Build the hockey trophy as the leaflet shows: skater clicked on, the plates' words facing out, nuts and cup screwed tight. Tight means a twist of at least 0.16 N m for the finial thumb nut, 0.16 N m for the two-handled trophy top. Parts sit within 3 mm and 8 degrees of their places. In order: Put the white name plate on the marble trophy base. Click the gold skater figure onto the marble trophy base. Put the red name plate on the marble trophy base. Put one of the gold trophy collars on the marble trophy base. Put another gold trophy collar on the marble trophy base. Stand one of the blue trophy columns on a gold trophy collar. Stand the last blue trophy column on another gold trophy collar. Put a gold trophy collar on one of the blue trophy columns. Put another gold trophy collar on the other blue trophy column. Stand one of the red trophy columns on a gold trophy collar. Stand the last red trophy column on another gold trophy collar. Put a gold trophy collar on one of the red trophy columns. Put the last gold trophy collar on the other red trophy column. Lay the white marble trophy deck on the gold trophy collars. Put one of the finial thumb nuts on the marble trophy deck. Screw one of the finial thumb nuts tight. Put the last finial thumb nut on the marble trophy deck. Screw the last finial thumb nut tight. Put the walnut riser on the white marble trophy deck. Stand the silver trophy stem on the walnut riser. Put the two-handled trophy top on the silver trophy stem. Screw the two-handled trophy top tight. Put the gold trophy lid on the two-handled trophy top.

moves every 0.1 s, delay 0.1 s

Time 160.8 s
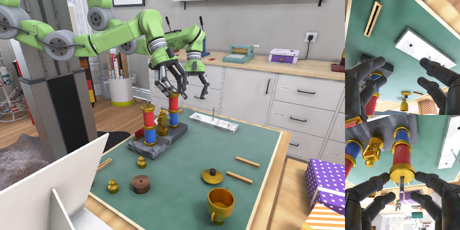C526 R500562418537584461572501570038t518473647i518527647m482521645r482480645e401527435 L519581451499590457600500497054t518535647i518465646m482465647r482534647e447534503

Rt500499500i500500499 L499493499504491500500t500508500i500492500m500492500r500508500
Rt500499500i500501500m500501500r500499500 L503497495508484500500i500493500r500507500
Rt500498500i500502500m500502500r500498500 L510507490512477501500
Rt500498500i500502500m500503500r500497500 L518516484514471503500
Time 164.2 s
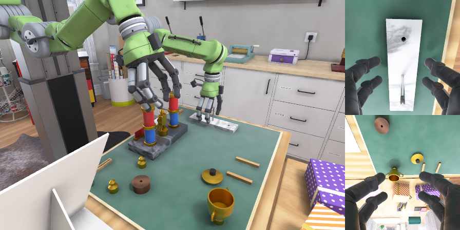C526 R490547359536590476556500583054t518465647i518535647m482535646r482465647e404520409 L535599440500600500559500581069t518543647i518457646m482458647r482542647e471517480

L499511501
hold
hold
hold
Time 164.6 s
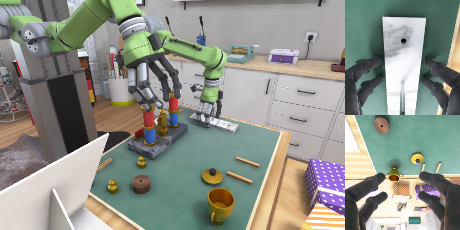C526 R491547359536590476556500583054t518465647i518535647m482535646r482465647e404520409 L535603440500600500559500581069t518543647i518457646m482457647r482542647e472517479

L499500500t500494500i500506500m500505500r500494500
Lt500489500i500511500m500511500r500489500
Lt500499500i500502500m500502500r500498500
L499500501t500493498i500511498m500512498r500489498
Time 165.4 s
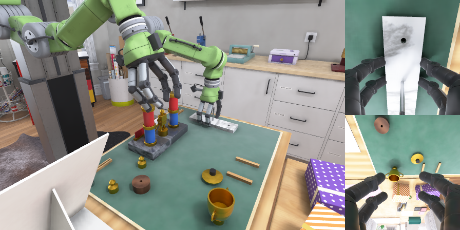C526 R491547359536590476556500583054t518465647i518535647m482535646r482465647e404520409 L535603440500600500559500581050t518533646i518467646m482467646r482533646e472517479

L499460499499508499500t500479494i500530491m500530490r500470490
L499447500499512499500t500481495i500529492m500529491r500471491
L498440499500515500500i500528492m500528492r500472492
L496439497500517501500t500482495i500527492m500527492r500473492
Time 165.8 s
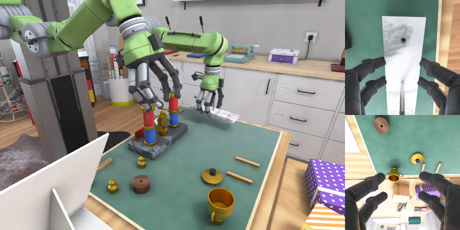C526 R491547359536590476556500583054t518465647i518535647m482535646r482465647e404520409 L535588440501600500568500573050t518533646i518467646m482467646r482533646e468516481

L489441492500520500500t500482496i500526493
L481446485500523500500r500474493
L469459476501525501500t500483496m500526493
L459471469501527501500
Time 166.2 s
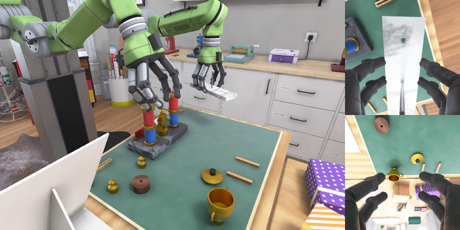C526 R491547359536590476556500583054t518465647i518535647m482535646r482465647e404520409 L530564436501600499586500550050t518533646i518467646m482467646r482533646e466510480

Re502498499 L453479467500529500500e481499486
L450482467500531500500
L449484470500533501500
L450483472499534501500
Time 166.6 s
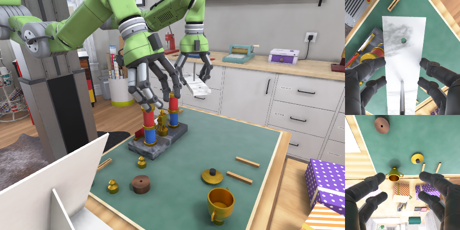C526 R490547359536590476556500583054t518465647i518535647m482535646r482465647e404519409 L512554422501600500600499510050t518533646i518467646m482467646r482533646e457509475

L455485477500532501500
L463489482500529501500
L475494488500525501500e492495495
L487499494499520501500e496497498
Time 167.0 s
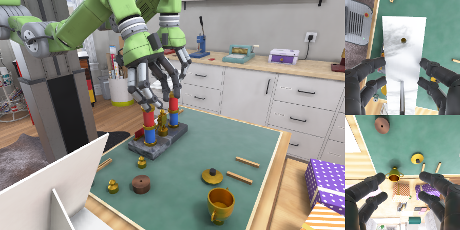C526 R490547359536590476556500583054t518465647i518535647m482535646r482465647e404519409 L493548411500600500593500463050t518533646i518467646m482467646r482533646e448508471

L495506499499512501500
L498511501500505500500
L499508501
L499502501499500500500
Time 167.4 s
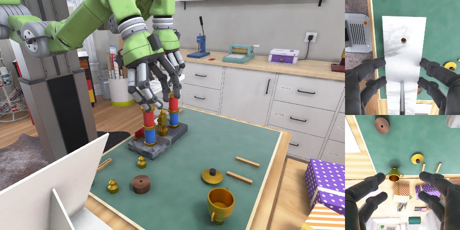C526 R490548359536590476556500583054t518465647i518535647m482535646r482465647e404519409 L490551409500600500583500445050t518533646i518467646m482467646r482533646e447509470

Li500525494m500525493r500475493
hold
hold
hold
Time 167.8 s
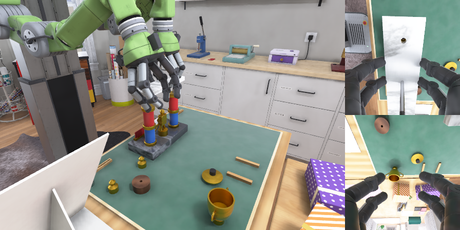C526 R490547359536590476556500583054t518465647i518535647m482535646r482465647e404519409 L490551409500600500583500445050t518533646i518467646m482467646r482533646e447510470

hold
L500500502
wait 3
L498502501
L497506502499501501500
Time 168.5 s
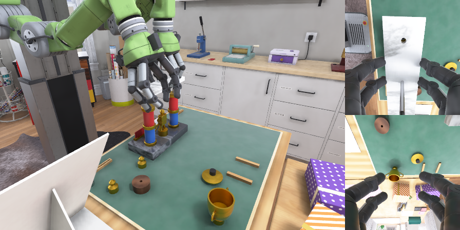C526 R490547359536590476556500583054t518465647i518535647m482535646r482465647e404519409 L490552409500600500583500445050t518533646i518467646m482467646r482533646e447510471

L497511502
L499512502
L499507501
L499503501
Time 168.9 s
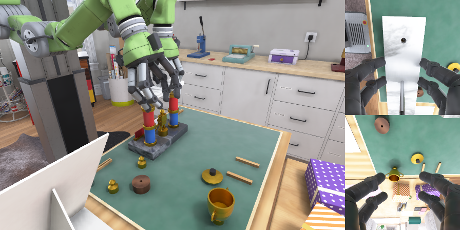C526 R490547359536590476556500583054t518465647i518535647m482535646r482465647e404519409 L490556409499600499583500444050t518533646i518467646m482467646r482533646e446512471

hold
hold
L499504501
L499508501
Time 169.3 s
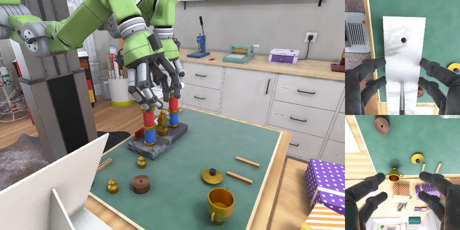C526 R491548359536590476556500583054t518465647i518535647m482535646r482465647e404519409 L490557409499600499583500444050t518533646i518467646m482467646r482533646e446513472

hold
L499503501
hold
hold
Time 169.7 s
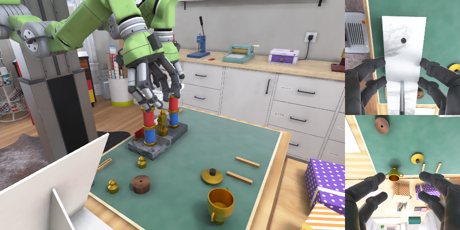C526 R490547359536590476556500583054t518465647i518535647m482535646r482465647e404519409 L490558409499600499583500444050t518533646i518467646m482467646r482533646e446514471

L499502501
Lt500484496i500524493m500524494
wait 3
L500503501499500500500
L500504502
L500504502500500500500
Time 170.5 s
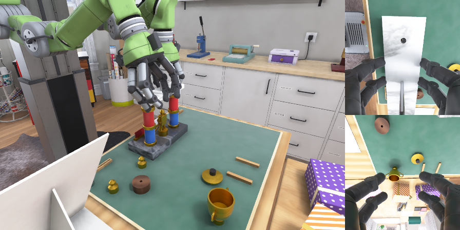C526 R490547359536590476556500583054t518465647i518535647m482535646r482465647e404519409 L490559409500600499583499444050t518533646i518467646m482467646r482533646e446514472

L499504502
hold
L498504502
hold
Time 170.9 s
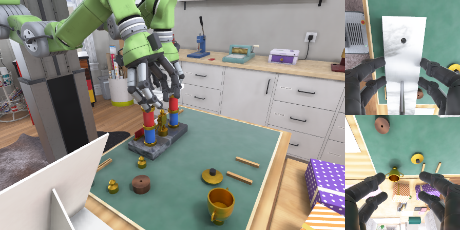C526 R490547359536590476556500583054t518465647i518535647m482535646r482465647e404519409 L490559409500600499583499444050t518533646i518467646m482467646r482533646e446514472

L497504501
hold
L498504500
hold
L499504500
L500504500
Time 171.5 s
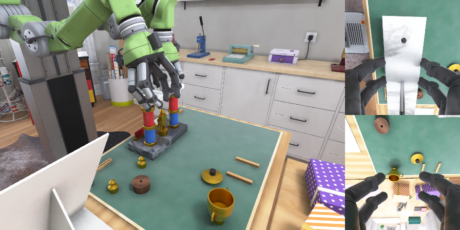C526 R490547359536590476556500583054t518465647i518535647m482535646r482465647e404519409 L490559409500600499583499444050t518533646i518467646m482467646r482533646e446514471

hold
L500504501
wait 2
L499495501
L499487501
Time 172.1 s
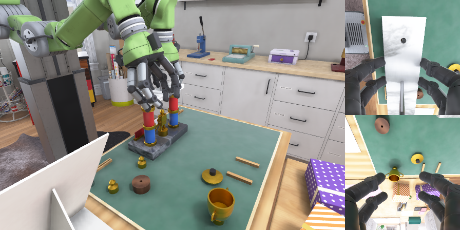C526 R490547359536590476556500583054t518465647i518535647m482535646r482465647e404519409 L490559409500600499583499444050t518533646i518467646m482467646r482533646e446514471

L499480501
L498480502500500500500
L498487502
hold
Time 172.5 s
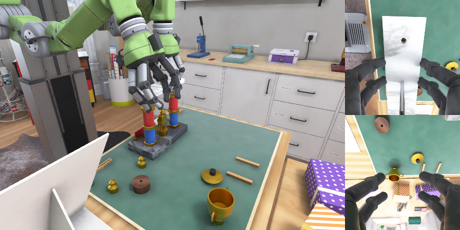C526 R491548359536590476556500583054t518465647i518535647m482535646r482465647e404519409 L490552409500600499583500444050t518533646i518467646m482467646r482533646e446510471

hold
hold
hold
hold
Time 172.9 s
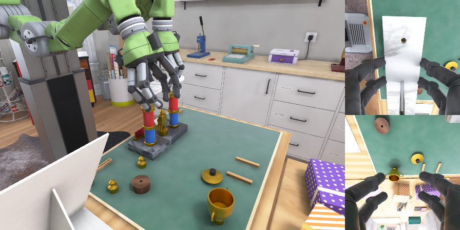C526 R490547359536590476556500583054t518465647i518535647m482535646r482465647e404519409 L490551409500600500583500444050t518533646i518467646m482467646r482533646e447510471

L499504501
L499509501
L500512501
L500512501
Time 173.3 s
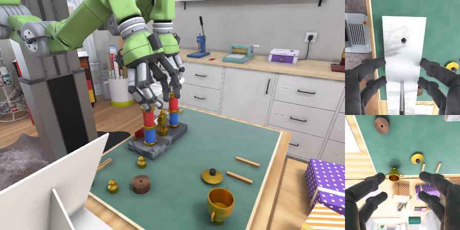C526 R490547359536590476556500583054t518465647i518535647m482535646r482465647e404519409 L490553409500600500583500444050t518533646i518467646m482467646r482533646e447511471

L499508501
hold
L499499501
hold
